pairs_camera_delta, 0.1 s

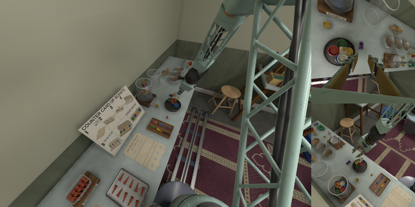R 222 -118 936, -8 21 98, 46 -86 22, 43. Base. Camera 781, 0 -66 -76

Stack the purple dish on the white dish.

position x=+0 y=-2 z=+13 rotation rx=+2.5 ry=-4.5 rz=+3.7 | base forward=+0 left=+0 turn_left=+0.0
